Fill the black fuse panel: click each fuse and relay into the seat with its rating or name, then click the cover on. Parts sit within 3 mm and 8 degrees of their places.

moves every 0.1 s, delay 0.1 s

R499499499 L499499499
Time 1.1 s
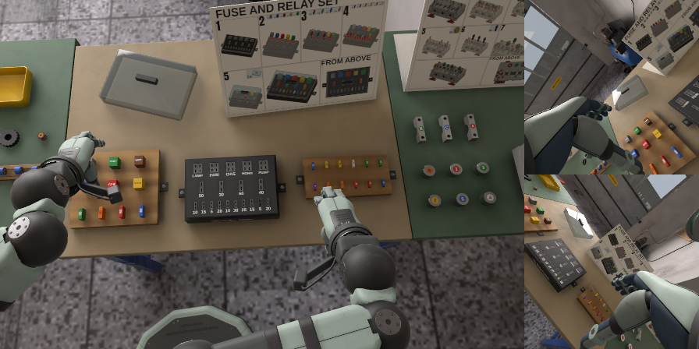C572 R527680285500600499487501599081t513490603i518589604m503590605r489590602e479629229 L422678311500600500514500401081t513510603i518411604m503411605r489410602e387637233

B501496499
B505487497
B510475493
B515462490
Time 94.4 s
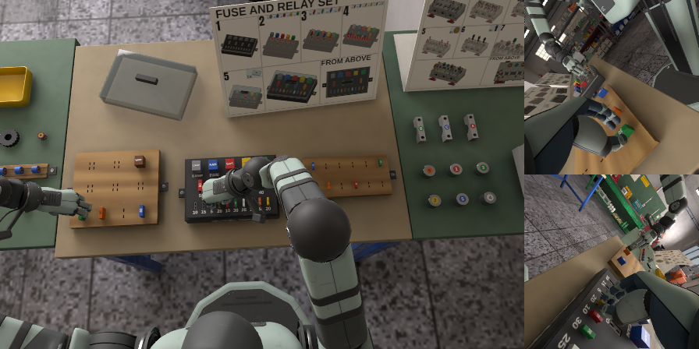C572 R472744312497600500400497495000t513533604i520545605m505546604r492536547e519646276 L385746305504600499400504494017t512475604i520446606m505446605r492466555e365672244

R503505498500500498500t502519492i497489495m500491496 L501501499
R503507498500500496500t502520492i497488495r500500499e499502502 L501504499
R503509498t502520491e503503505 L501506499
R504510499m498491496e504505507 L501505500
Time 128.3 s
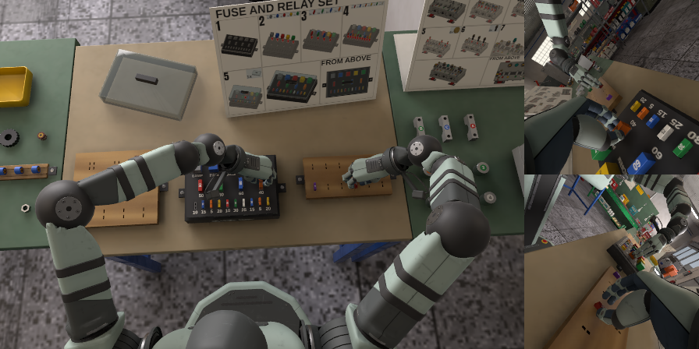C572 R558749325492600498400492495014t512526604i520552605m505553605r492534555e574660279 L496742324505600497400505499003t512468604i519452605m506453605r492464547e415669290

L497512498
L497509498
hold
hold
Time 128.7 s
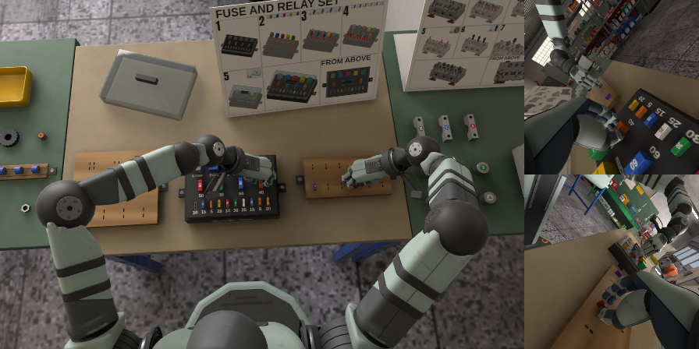C572 R558751325492600498400492495014t512526604i520552605m505553605r492534555e574661280 L496743324506600497400506499003t512468604i519452605m506453605r492464547e415670290

L498502499t501488496i500506498m499506498
Rt500502500i500498500m500499500 L499498499t500499500i500501500m500501500e500502501
Rt500505500i500495500m500496500 L499497499t500501500i500499500m500499500
Ri500495500
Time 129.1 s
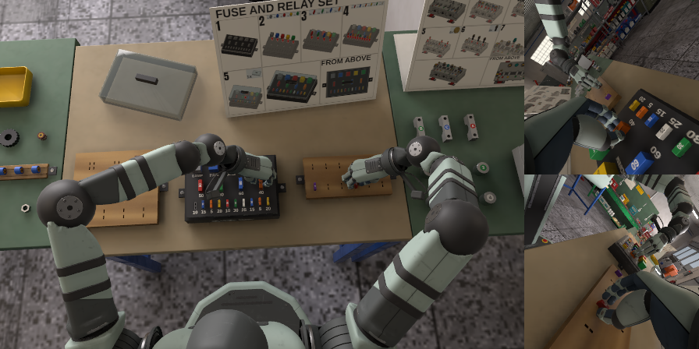C572 R558751325492600498400492495013t512527604i520551606m505553605r492534555e574661280 L496743325505600497400505499005t513469605i519451605m506452605r492464547e415670290

Rt500505500i500494500m500495500 Lt500500499i499499499m500499499
Rt500505500i500494500m500495500 Lt500501499
Ri500494500m500495500 Lt500503500i500497500m500497500
Rt500501500i500498499m500499500 Li500497500m500497499
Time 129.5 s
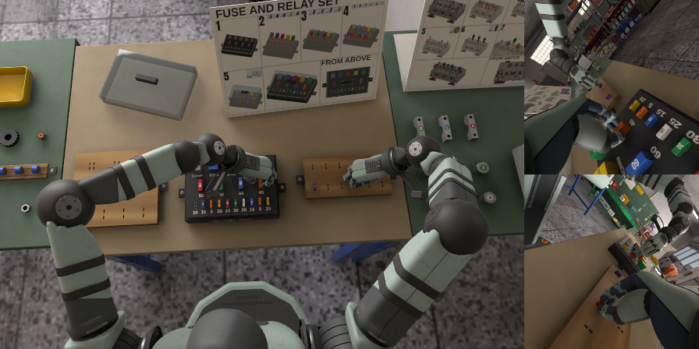C572 R558750325492600498400492495003t512531605i520546606m505547605r492534555e574661280 L496743324505600497400505499008t513471604i518449605m506450605r492464547e414670290

Rt501506498i499497498m500499499r500500499 Li500498500m500498500
Rt501511496i499496498m500497498r500500497 Lt500502500i501500500r500501504
Ri499497498
Ri499497498 L500499499r500501504
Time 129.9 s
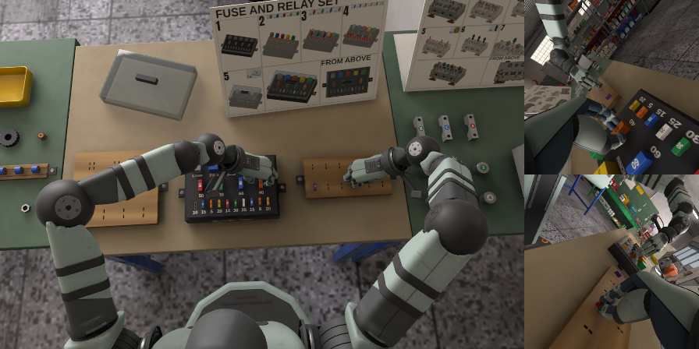C572 R558750325492600498400492495001t512531605i520544606m506546605r492534554e574661280 L496743324505600497400505499013t512473604i519447605m506447605r492465549e414670290

R499496499t501509497i499496498r500500498 L500492499r500501505
R499491499i499496498r500500498 L498484499
R499482498 L492474498
R496474497i499497498r500500498 L485469497
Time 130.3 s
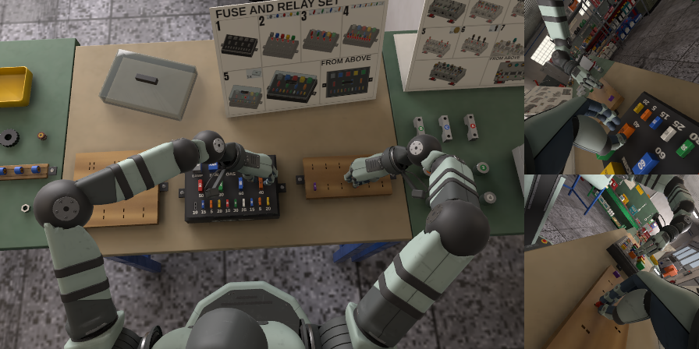C572 R558748325492600498400492495001t512531605i520543606m506546605r492534551e574660279 L496738325505600497400504499014t512474604i520447605m506447605r492466554e414668289

R487468496 L470471497r500500501
R476467495t503510497i500499499r500500498 L456476498
R462477494 L447486498
R451488493 L444492498
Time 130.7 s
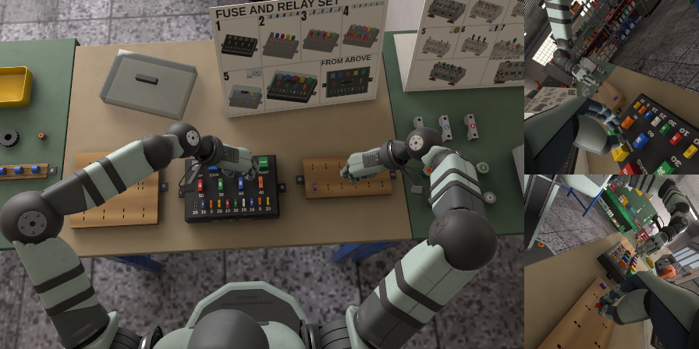C572 R552736324492600498400492495001t512531605i519542606m506546605r492534549e572653274 L482727324505600497400505499014t512474604i520447605m506447605r492466555e405662283

R447496492i500499499r500501498 L445497498e466502481
R447499491 L445499498e468504480
R447500491 L446500497e472503480
R447500490 L445499497e476502479
